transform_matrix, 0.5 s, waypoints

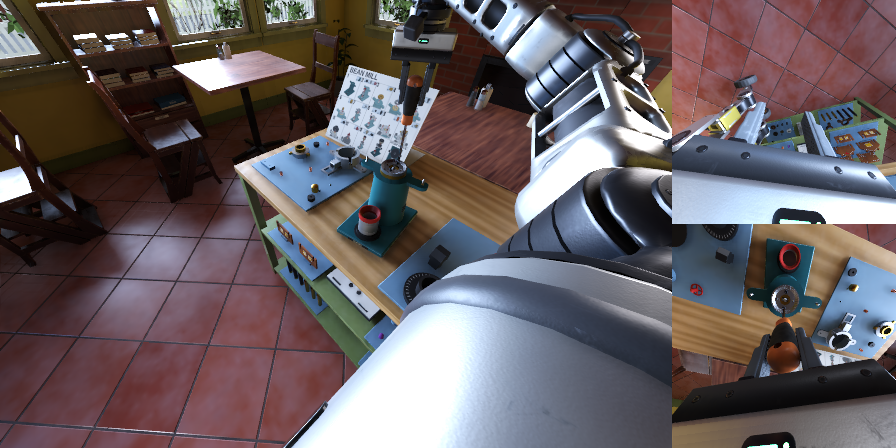R 412 -559 1136, 0 0 -100, 86 51 0, 33. L 359 240 1004, -1 0 -100, 87 -50 -1, 52. Base. Head -42 47. Camera 99 -53 1341, 51 -46 -73, -67 -74 0
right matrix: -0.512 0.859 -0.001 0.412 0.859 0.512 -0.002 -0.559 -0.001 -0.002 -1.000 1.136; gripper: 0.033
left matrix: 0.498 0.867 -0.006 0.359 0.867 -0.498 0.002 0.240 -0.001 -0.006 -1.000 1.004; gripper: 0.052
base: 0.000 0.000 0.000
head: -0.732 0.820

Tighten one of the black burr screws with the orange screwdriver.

right matrix: -0.991 -0.136 0.001 0.411 -0.136 0.991 -0.003 -0.559 -0.001 -0.003 -1.000 1.136; gripper: 0.021
